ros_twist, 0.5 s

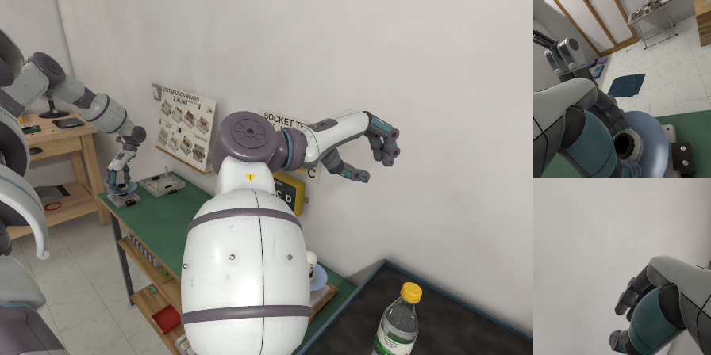R 650 -431 561, 71 -26 -65, 61 -23 76, 25, tips 21 35 153, 30 80 155, 6 81 155. L 454 699 76, 0 -2 -100, 83 56 -1, 49, tips 25 -22 153, 34 -91 154, 9 -91 154. Base. Camera 190 -689 772, 57 69 -45, 78 -62 4

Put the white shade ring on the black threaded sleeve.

right_twist: {linear: {x: 0.000, y: 0.000, z: 0.000}, angular: {x: 0.00, y: 0.00, z: 0.00}}
right_gripper: {position: 0.025}
right_thumb: {thumb_x: 0.000, thumb_y: 0.000, thumb_z: 0.000}
right_index: {index_x: 0.000, index_y: 0.000, index_z: 0.000}
right_middle: {middle_x: 0.000, middle_y: 0.000, middle_z: 0.000}
left_twist: {linear: {x: 0.000, y: 0.001, z: 0.000}, angular: {x: -0.01, y: 0.01, z: -0.29}}
left_gripper: {position: 0.059}
left_thumb: {thumb_x: -0.003, thumb_y: 0.015, thumb_z: 0.000}
left_index: {index_x: 0.001, index_y: -0.014, index_z: 0.000}
left_middle: {middle_x: 0.000, middle_y: -0.012, middle_z: 0.000}
cmd_vel: {linear: {x: 0.000, y: 0.000}, angular: {z: 0.000}}
